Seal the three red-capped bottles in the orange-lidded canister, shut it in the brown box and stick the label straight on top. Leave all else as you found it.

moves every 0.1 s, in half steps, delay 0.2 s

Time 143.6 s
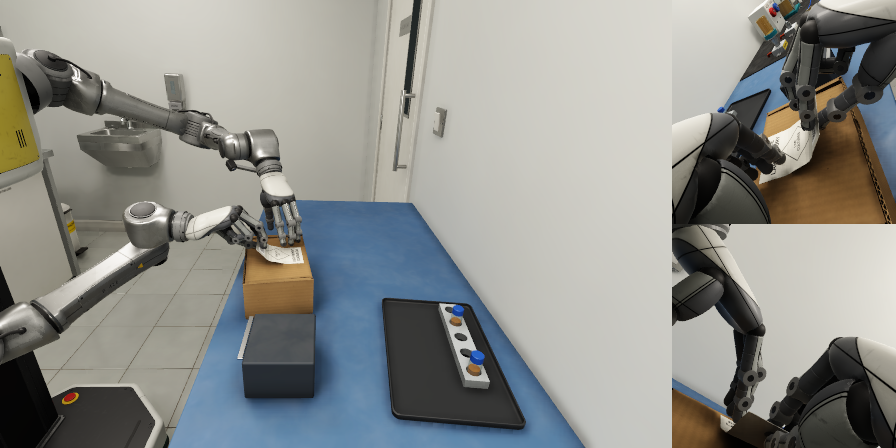C524 R461590424574567510567426499000t517544634i525554635m507558635r489547560e361600348 L467593446505599491448510585104t509510633i525388635m506387635r489387631e391547535

Rt496511496 L498518499
Rt496511496i497492497 L497520501
Rt496512496
Rt496512496
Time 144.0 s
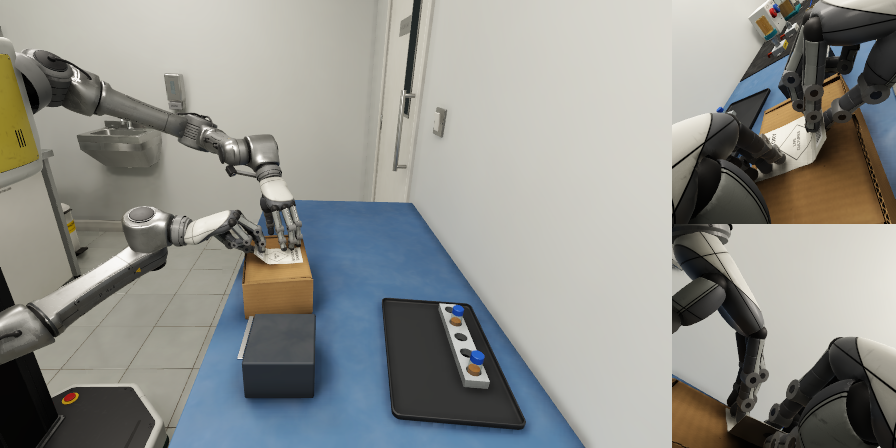C524 R460590424574567510567426499000t517543634i526554635m507558635r489547560e360600348 L467595446507599490448512585104t509510633i525388635m506387634r489387631e390549535

Rt496512496 Lm500502502
Rt496512496m499497499
Rt496512496
Rt496512496 L498514499506500505500
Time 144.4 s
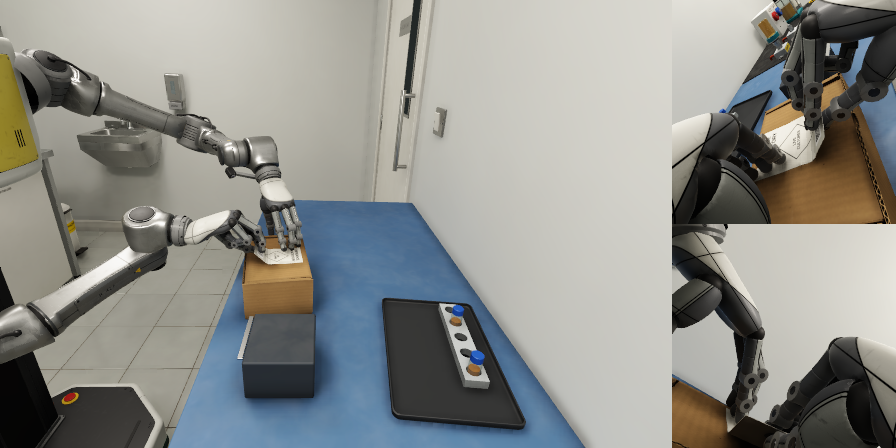C524 R460591424574567510567426499000t517543634i525554636m507558635r489547560e361600348 L467595446508599489449514585104t509510633i525388635m507386634r489387631e390549535

R501500498t496511495m500496498 Lm500502502
Rt496512495 Lm499502503
Rt496512496i498493497
Rt496512496m500497499
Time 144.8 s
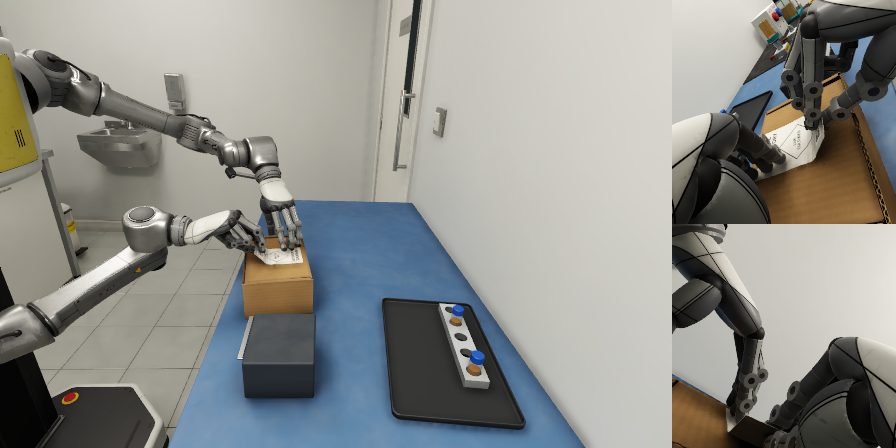C524 R460591424574567510567426499000t517543634i525554636m507558635r489547560e361600348 L468595446508599489449514585104t509510633i525388635m507387634r489387631e390549535

Rt496512496
Rt497509497i499494498m500498499
Rt499503499i500498499m500499499
Rt500499500i499500500m500500499
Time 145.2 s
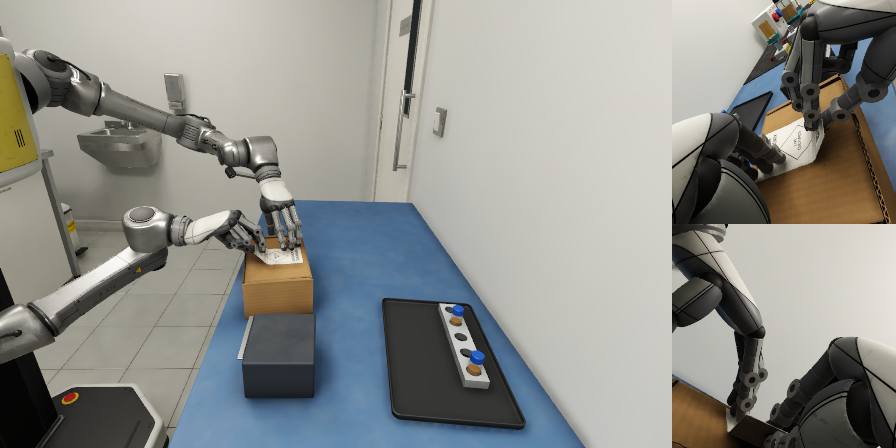C524 R460591424574567510567426499000t517543634i525554636m507558636r489547560e361600348 L467595446508599488449514585104t509510633i525388635m507387636r489387631e390549535

Rt500499500i500502501m500501500
Ri501506501
Rt500499499i500503500m500502500
R501498498t500497500i500503500m500504500 Lm499502501
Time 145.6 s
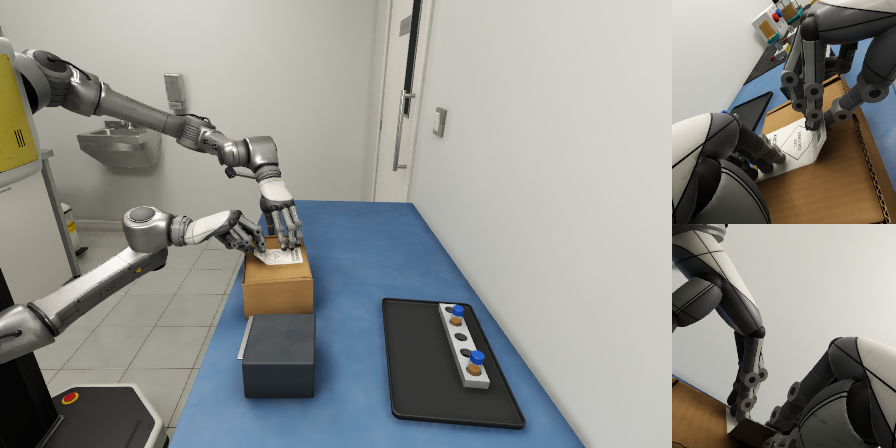C524 R460591424574567510567426499000t517541634i525555636m507558635r489547560e361600348 L468595446508599488449514585104t509510633i525388635m507387636r489387631e390549535

Rt499492500i500507500m500507500r500499503
Rt498488500i501514501m500509500r500499506
R499500497t498487499i501513500m500508500r500499506
Rt498490499i500507499r500499506
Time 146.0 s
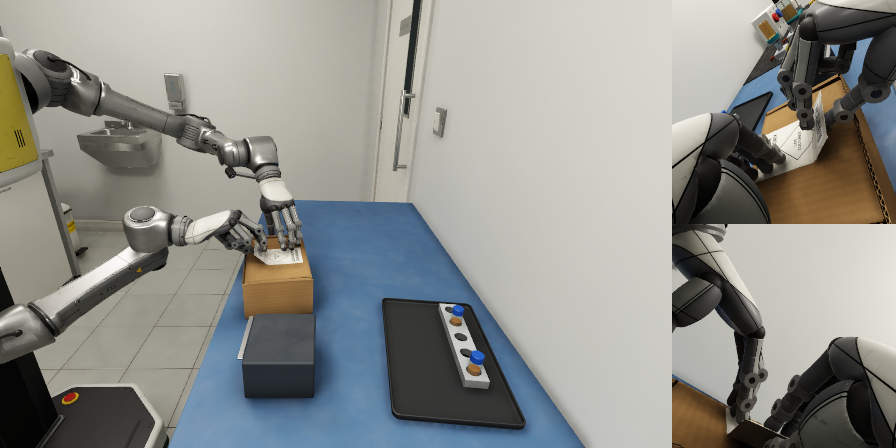C524 R461591424574567510567426499010t516536634i525561636m507564635r489546562e361600348 L468595446508599488449514585104t509510633i525388635m507387635r489387631e390549535

Rt499491500r500499505
Rt499491501r500498504
R493500497
R489500495
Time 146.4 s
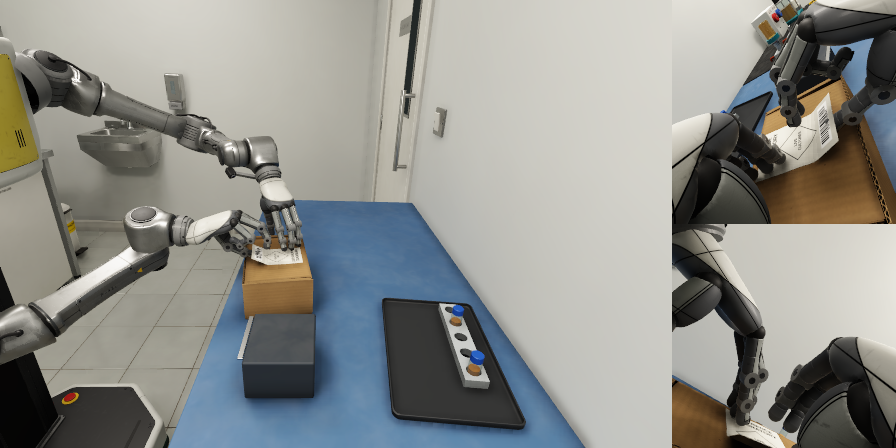C524 R461591424574567510567426499024t515530633i525570635m507570635r489544569e361600348 L468595446508599488449514585104t509510633i525388635m507387635r489387631e390549535

R487500496 Lm498502502
R485500495t498491502
R485500495 Lm497502502
R487500496
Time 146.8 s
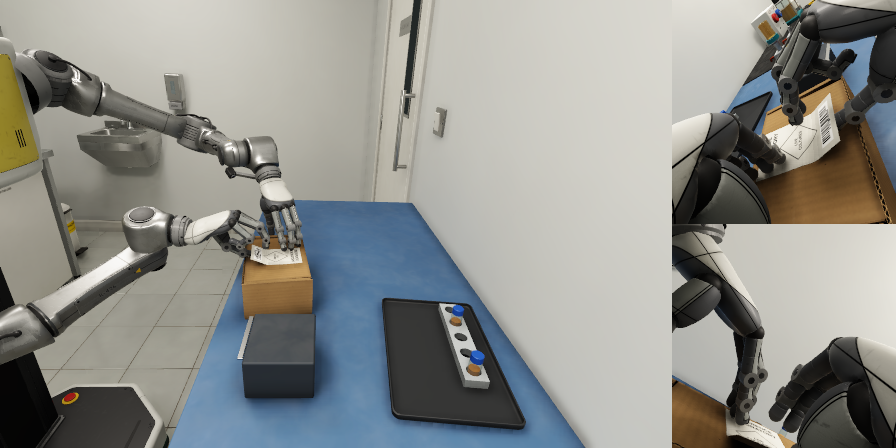C524 R460591424574566510567426499024t515530633i525570635m507570635r489543571e360600348 L467595446508599488449514585104t509510633i525388635m508387635r489387631e390549535

R487500496e499500493
R485500495 Lm496504502
R486500493t498489501
R487500494
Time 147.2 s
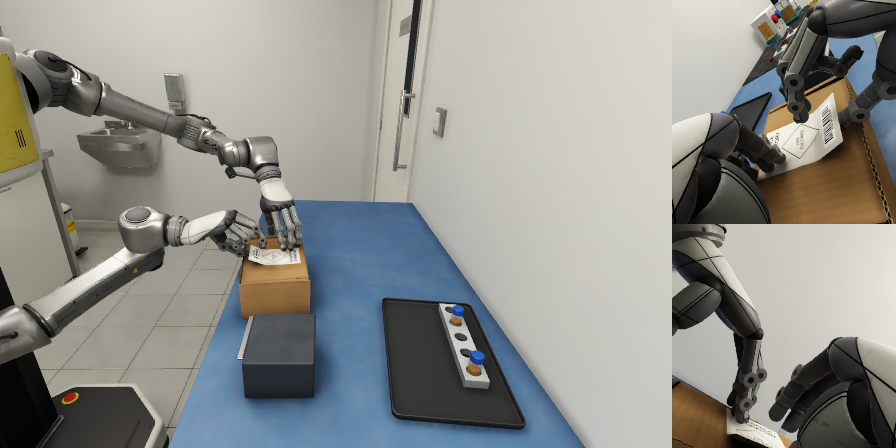C524 R458590423574566510567426499024t515530634i525570635m507570635r489543571e359601347 L467595446508599488449514585104t509510633i525388635m508385635r489387631e390549535

R487500494 Lm496506502
R485500495499500502500 Lm496507502
R485500495499498506500 Lm496508502
R487496494497496512500 Lm497509502
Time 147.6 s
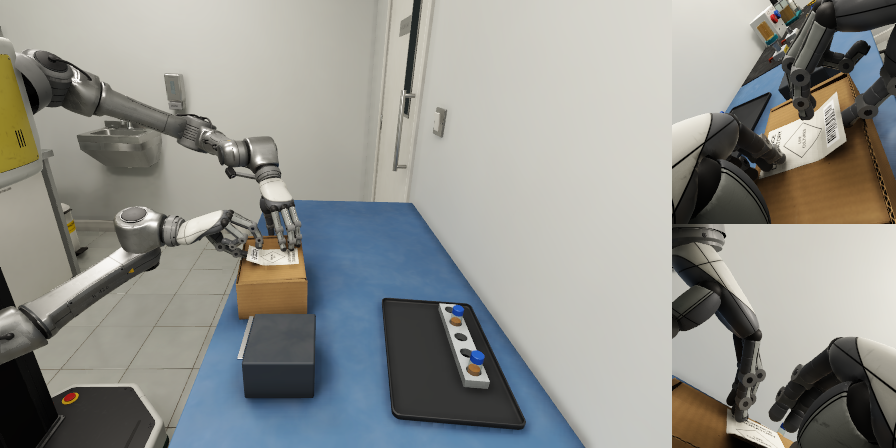C524 R456590423574566510567426499026t515528634i525570635m507570635r489543571e358601346 L467595446508599488450514585104t509510633i525388635m507384635r489387631e390549535

R489488495493494519500t499493501
R491480496492492525500t500500501 Lm497509502
R495472497491490529500t501507500 Lm497510502
R500470500490490531500t502509499e556478509 Lm498510502
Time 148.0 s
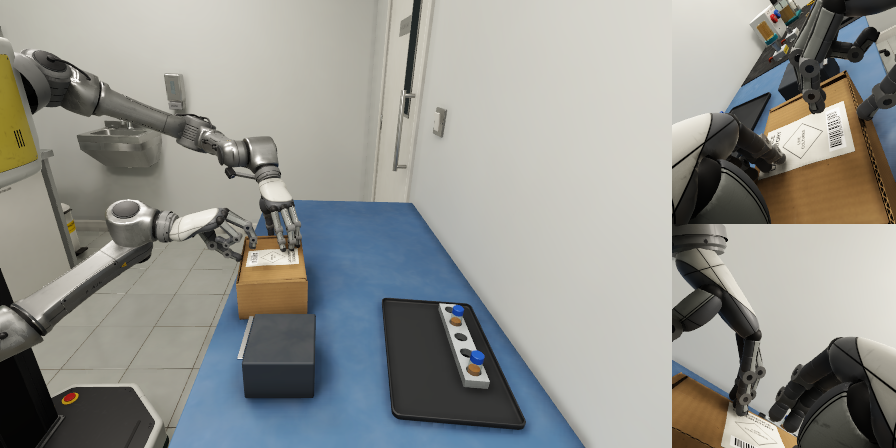C524 R453589422566574510574433503033t514521635i525570635m507570635r489543571e359600346 L467595445508599488450514585104t509510633i525388635m506385635r489387631e390549535

R502470501490490531500t501507499 Lm498511502
R502472501492490527500t501504499
R502478501493494519500 L498514504m498511502
R500484500496496513500t500501500 Lm498511502
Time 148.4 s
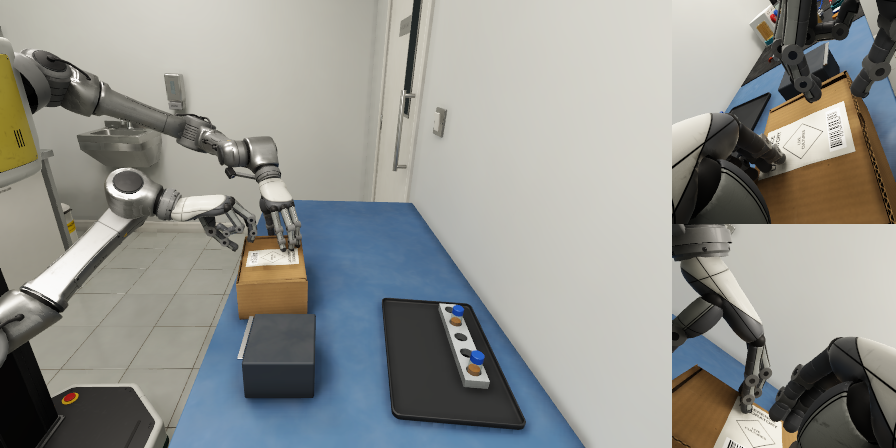C524 R452583422548587509586451514025t515529634i525570635m507570635r489543571e370596348 L467595445508599488450514585104t509510633i525388635m506385635r489387631e390549535

R501490498 Lm498512502
hold
hold
Lm498512502
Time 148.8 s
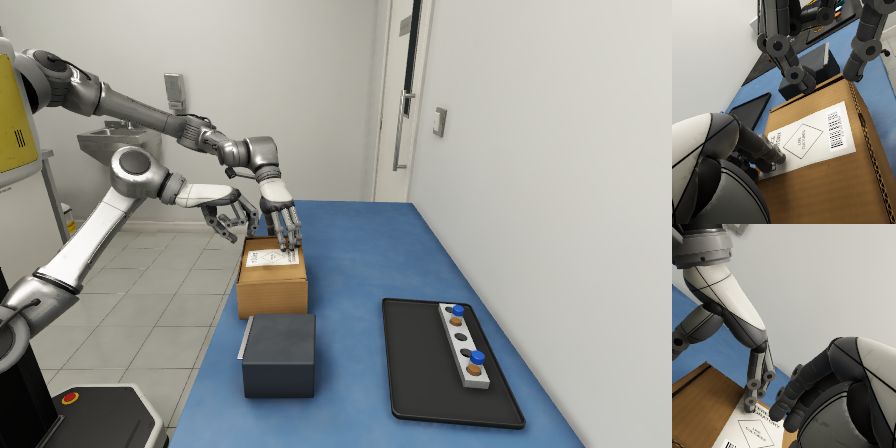C524 R452581422540591508590459517023t515531634i525570635m507570635r489543571e374594349 L467595445508599488449514585104t509510633i525388635m506386635r489387631e390549535

Lm498513502
hold
R499500502
R499502502 Lm498514502
hold
Lm499514502
hold
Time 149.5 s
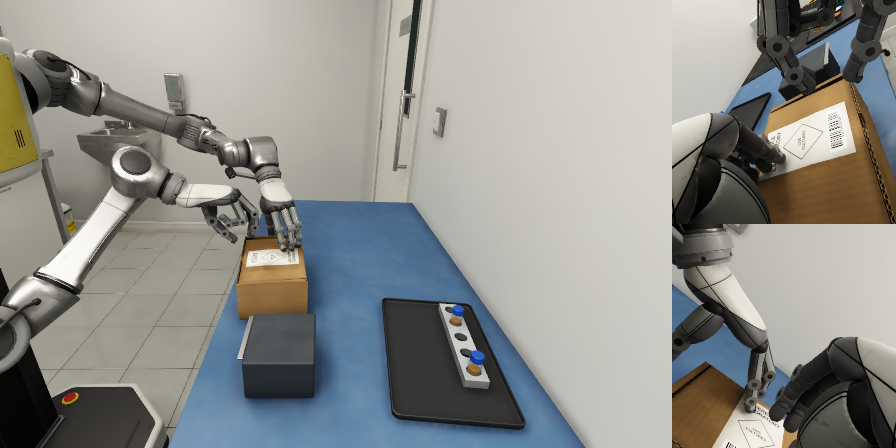C524 R452581422540591508590459517023t515531634i525570635m507570635r489543571e374594350 L467595445508599488449514585104t509510633i525388635m506386635r489387631e390549535

hold
R518500500497500512500 Lm499515502
R538502498494502526500
R551504500495502533500e569456522 Lm499515503
R555506500494502537500e582440508 Lm499515503
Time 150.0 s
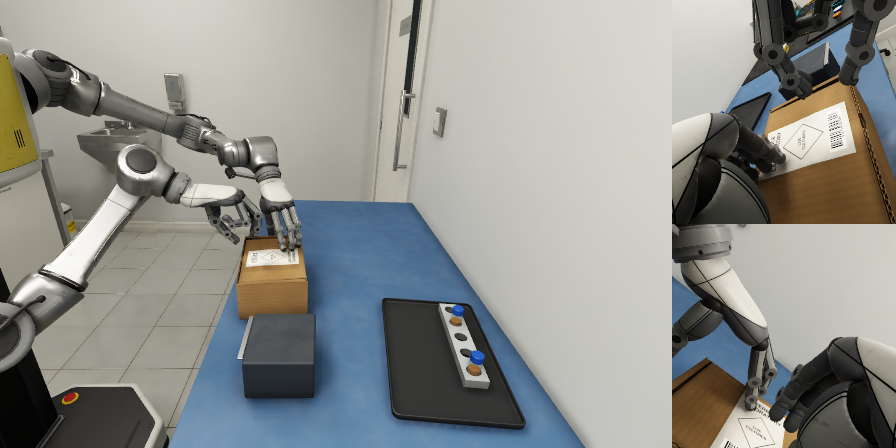C524 R456582422532595506593468517023t515531634i525570635m507570635r489543571e379592352 L468595445508599489449514585104t509510633i525388635m506386635r489387631e390549535

R559504497493502539500e583436513
R561504498494502537500e571440527 Lm498516502
R557510501494502535500e564440524
R553518501493502532500e558438512
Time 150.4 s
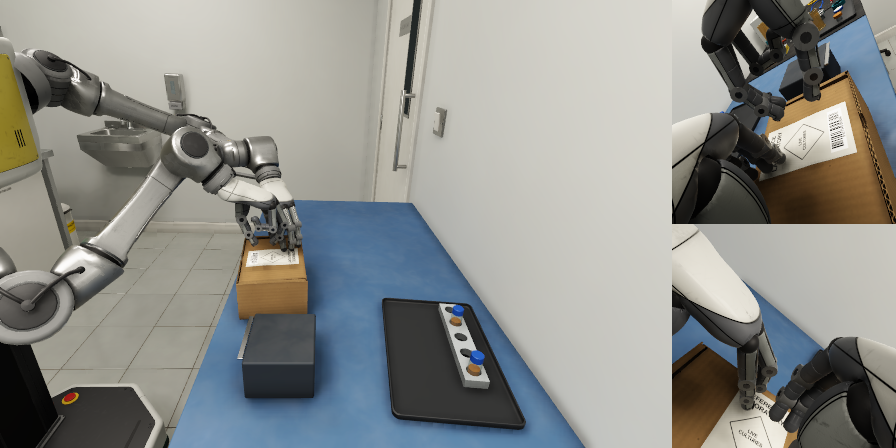C524 R467584421504600501598496517023t515531634i525570635m507570635r489543571e395579356 L468595445508599488449514585104t509510633i525388635m507386635r489387631e390549535

R538526500496502522500e536460508
R520534501499502511500e512486508
R505534503501500503500 Lm498516502
R497526501500500500500
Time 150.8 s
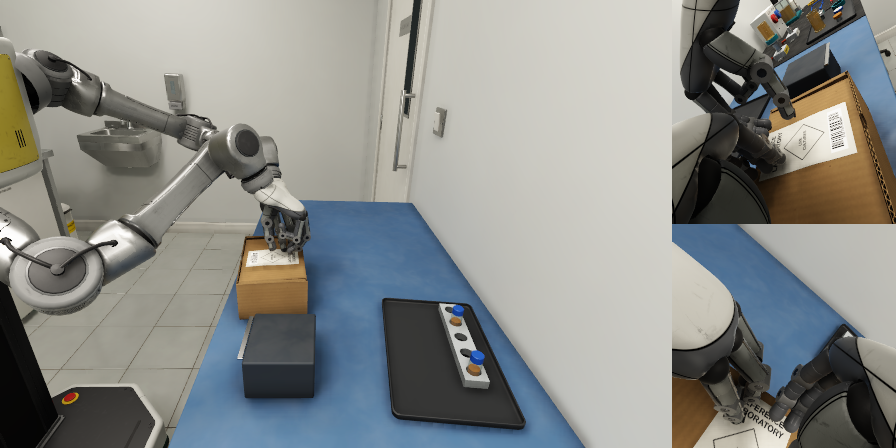C524 R475589422486599498598515515023t515531634i525570635m507570635r489543571e403571358 L468595445508599488449514585104t509510633i525388635m506387635r489387631e390549535

R479514497
R461508494i501500501
R450508494
R448508493 Lm499515502
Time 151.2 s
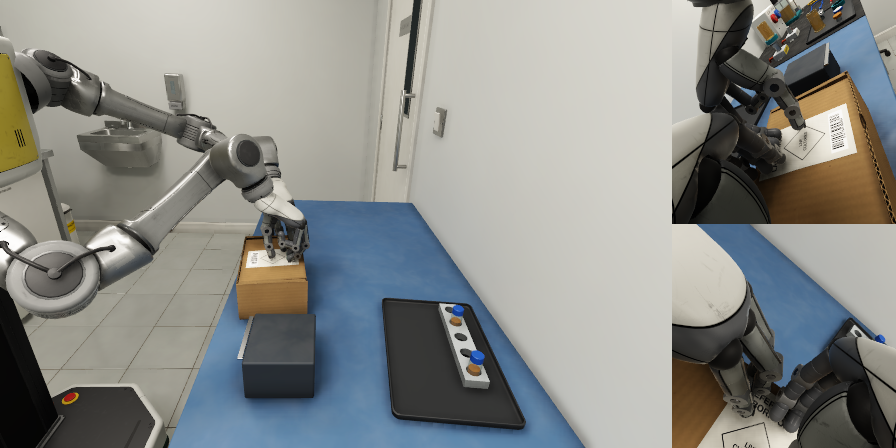C524 R471592421486599498598514515023t515531634i525570635m507570635r489543571e400574357 L467595445508599488449514585104t509510633i525388635m506388635r489387631e390549535

R449508491 Lm499513502
R449508491
R449508491 Lm499511502
R452508490
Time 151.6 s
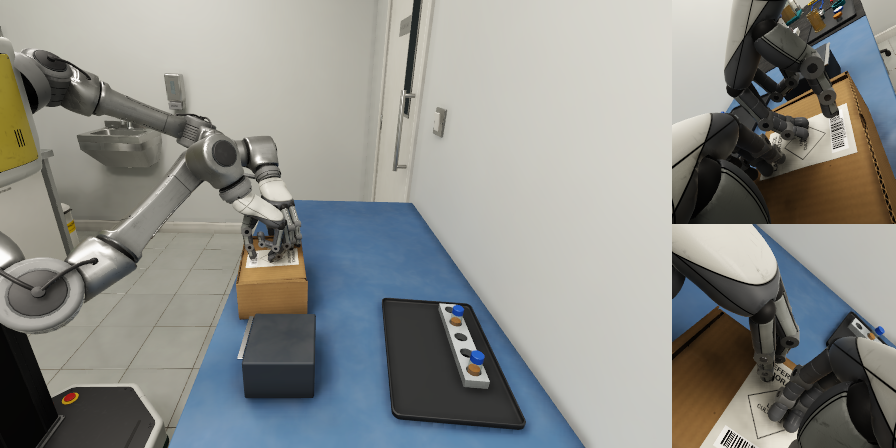C524 R461592420487599498598513515023t515531634i526570636m507570635r489543571e395579355 L467595445508599488449514585104t509510633i525388635m506390635r489387631e390549535

R466506484 Lm499510502
R485506475 Lm499509502
R502506472 L492510498505504507500
R514504476 L484506492506508505500m499509502
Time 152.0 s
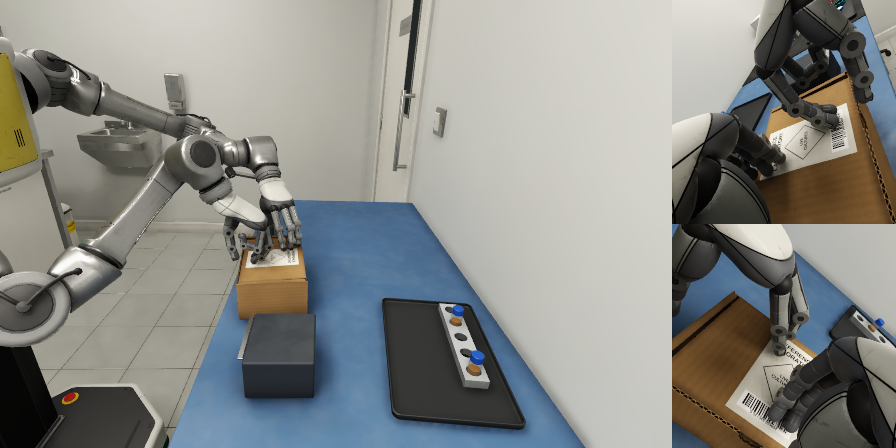C524 R454593417487599498598514516023t515531634i526569635m507570635r489543571e391582352 L467595445508599488449514585104t509510633i525388635m506390635r489387631e390549535

R528504487i500503500 L471504491m501508502
R541502497i500505501 L455506492
R545500504i500507501 L451508492m502504501
R547500505i501508502m499502501 L451508492m503503500
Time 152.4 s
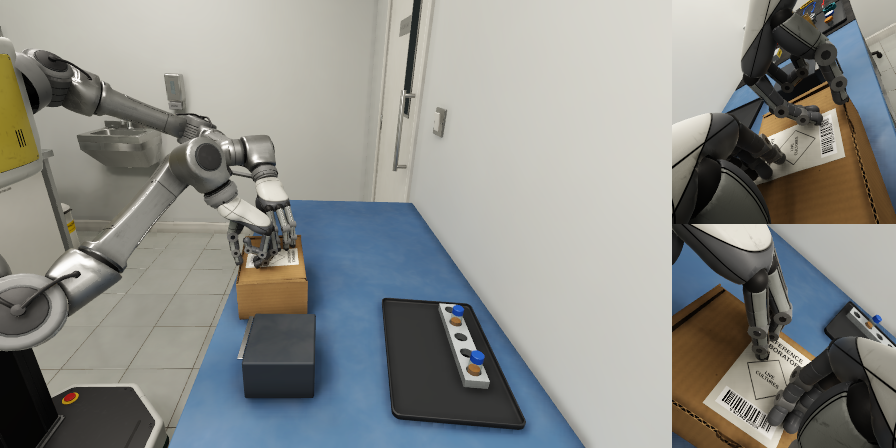C524 R460593415485599498598515516020t515531634i525566634m507569634r489543571e393580351 L462595444507599489452513587103t509510633i525388635m504393637r489387631e389549536

R548502505i501508502m499503501e528474507 L452508493m503502500
R548502505i501508502 L452508493m503501500
R547502505i501509502 L452508493m503500500
R540504504i501510502 L459506494
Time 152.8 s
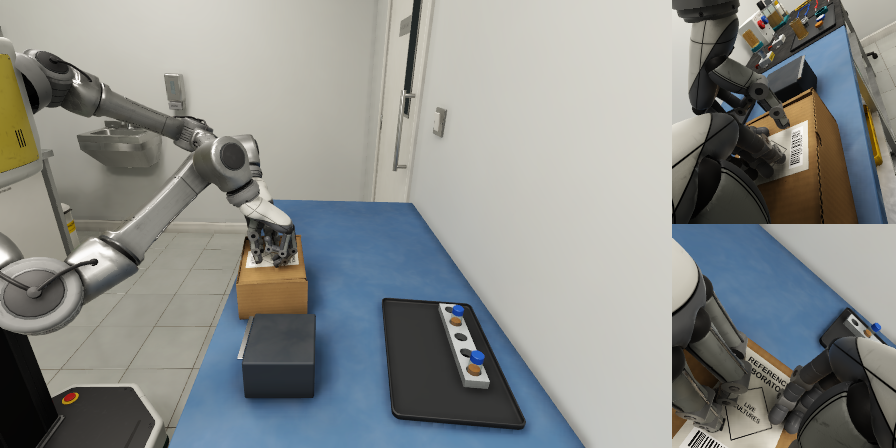C524 R470593416485599498598515516021t515531634i525567634m506569635r489543571e399575353 L453595443507599490452512587104t509510633i525388635m506391636r489387631e385552539

R523504502m501503502 L473506496m502500500
R507504499i502510503
Ri502510503 L496504498
Lm500501501
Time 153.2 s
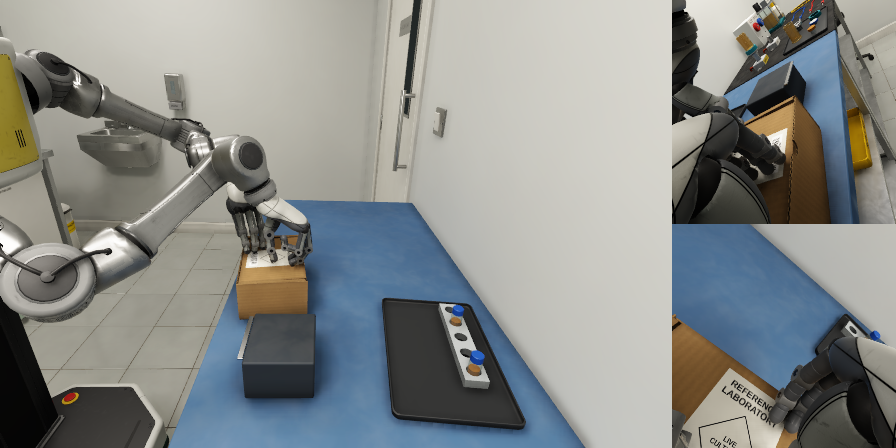C524 R476592417485599498598515515022t515531634i525569635m507570635r489543571e402572355 L447595442507599490452512587104t509510633i525388635m507389635r489387631e382553540

R501504498t500499500i502512502m500504501 L498500499m500500501
R499486497t499495500i502516501m500508500 L498482499
R500464496t499492500i501521501m500513500 L498460504
R502444477t498490500i500514499m500511499 L496442522m500499499
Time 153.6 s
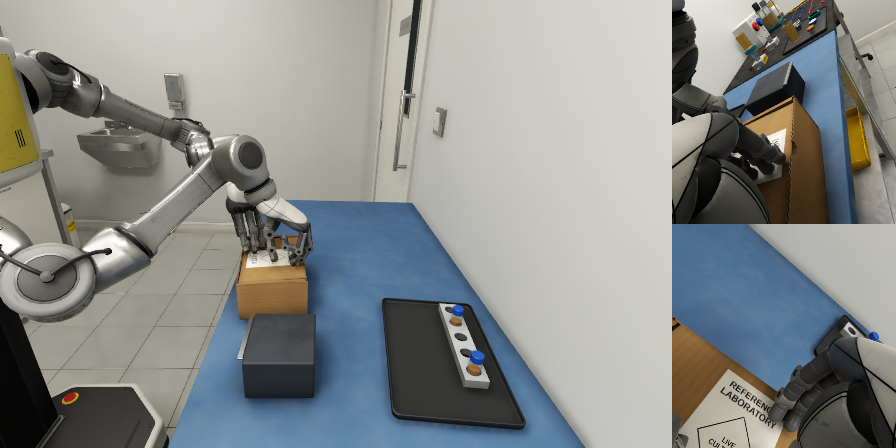C524 R476591417486599498598515515030t515529634i526577637m507574636r489543571e402572355 L447594442506599490452511587104t509510633i525388635m507389636r489387631e383552541

R504436455t498489500i499504499m500508499 L492438545m499499499
R509438435t498489500i499501499m500507500 L490440564
R515442423t498489500i499503500m500509500 L491444575500500500500m499499500
R517444417t498489500i500507500m500510500 L491446580
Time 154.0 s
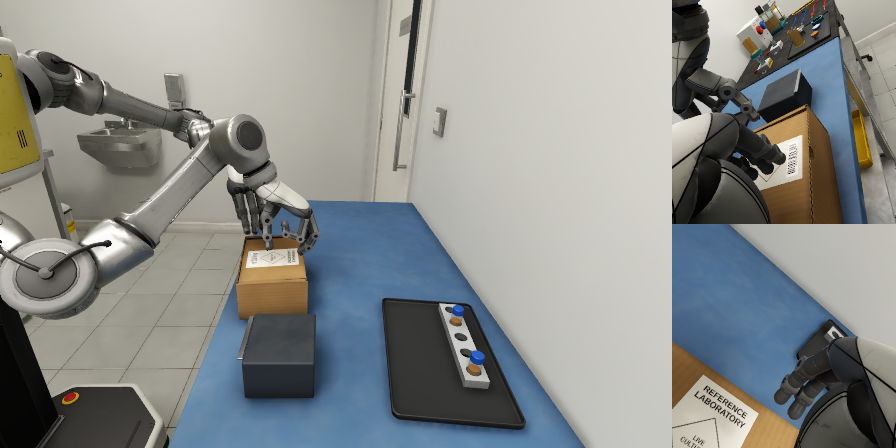C524 R478579409486599498598514515055t513517634i526589636m507586635r489543571e405567351 L447582451506599491452511587104t509510633i525388635m507388635r489387631e380542548

R517446417499500502500t498489500i500510500m500511500 L493448581500500500500
R516450424t498489500i500511500m500511500 L492450574
R513454431t498489500i500511500m500511500 L493456565500500500500e466444535
R509462444t498489499m500511499 L495464553
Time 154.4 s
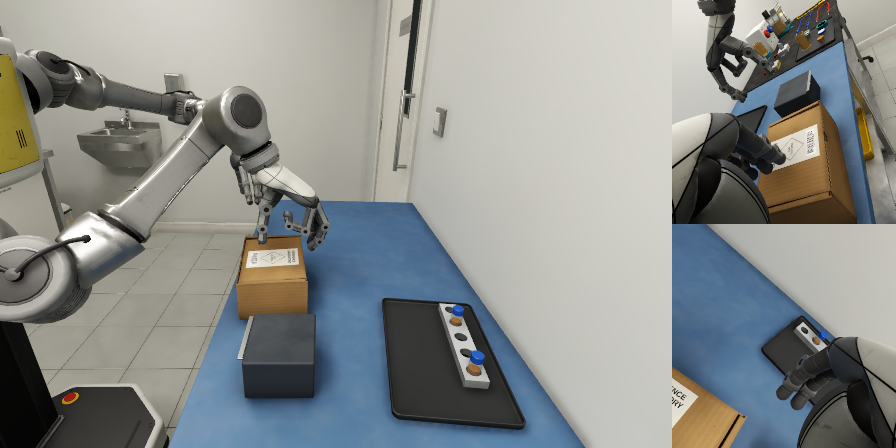C524 R482568392485599498598515515081t511503634i526600636m507600636r489543571e407562342 L445571468507599490452512587104t509510633i525388635m506387635r489387631e371530559

R506474461t499491499i500505500m500509500 L495474538
R504486478i500504500 L496484518
Ri500505499 L497494505
hold
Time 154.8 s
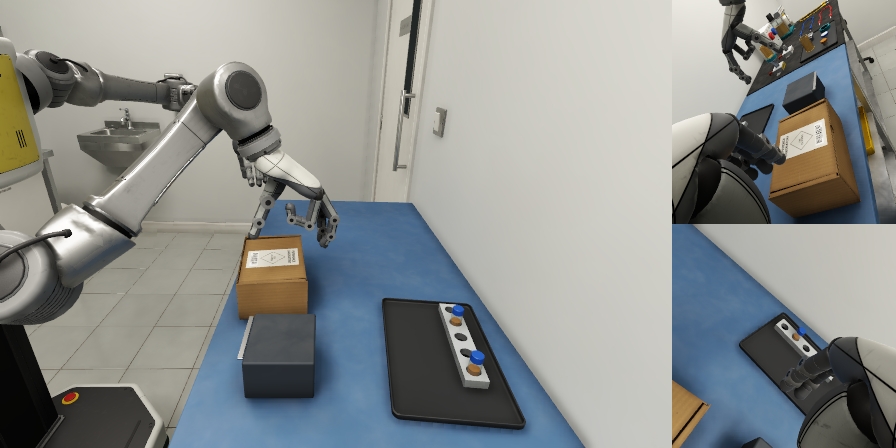C524 R484562383485599498598515516103t509490633i526609636m507612635r489543571e408558337 L444565477507599490452512587104t509510633i525388635m506387635r489387631e366522564

hold
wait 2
R495498497
hold
hold
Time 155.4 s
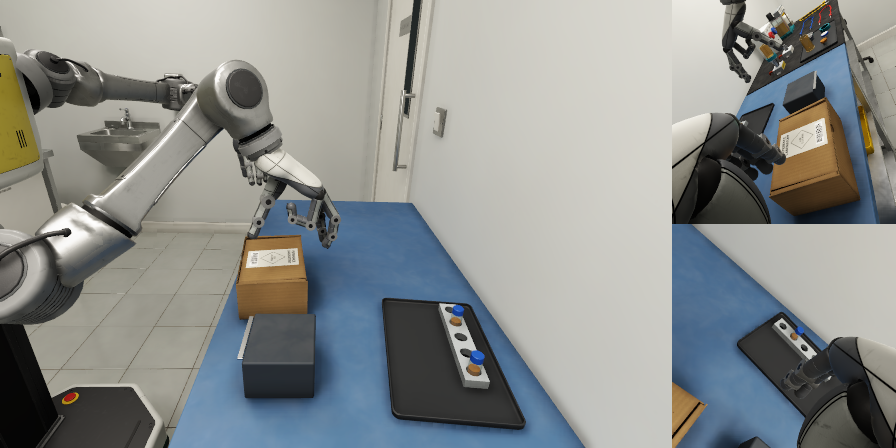C524 R484562383485599497598515515103t509490633i526610636m507612636r489543571e408558337 L444565477507599490452512587104t509510633i525388635m506387635r489387631e366522564

hold
hold
hold
hold
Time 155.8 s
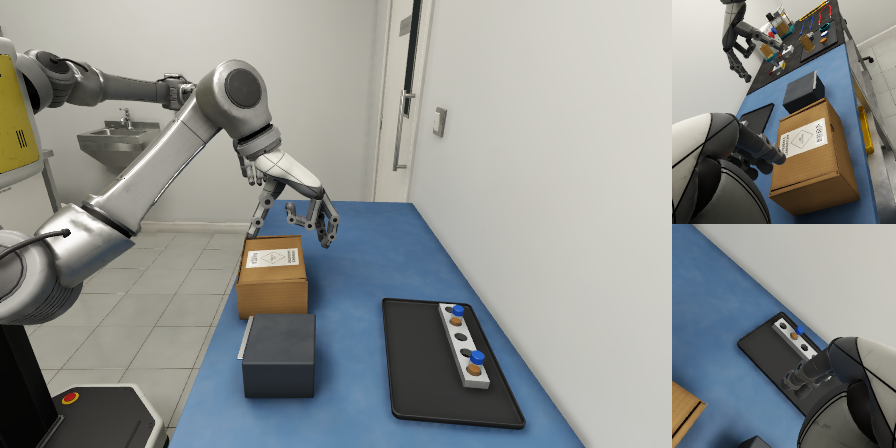C524 R483562383485599497598515515103t509490633i526610636m507612636r489543571e408558337 L444565477507599490452512587104t509510633i525388635m506387635r489387631e366522564

hold
hold
hold
hold
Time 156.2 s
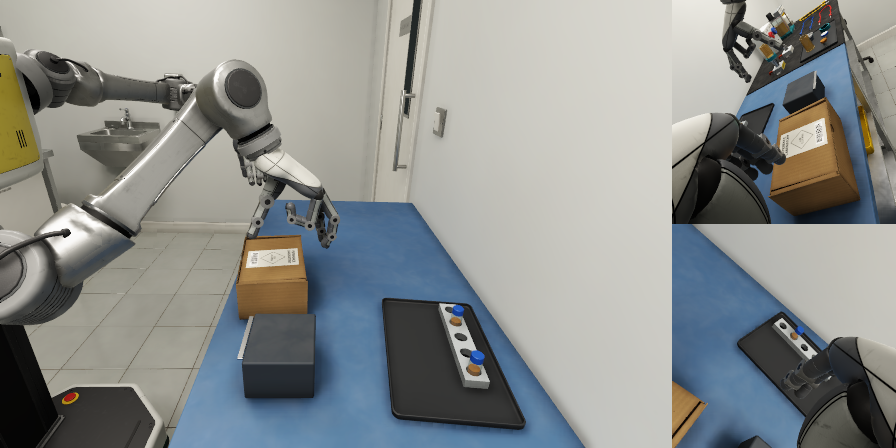C524 R483562383485599497598515515103t509490633i526610636m507612636r489543571e408558337 L444565477507599490452512587104t509510633i525388635m506387635r489387631e366522564

done
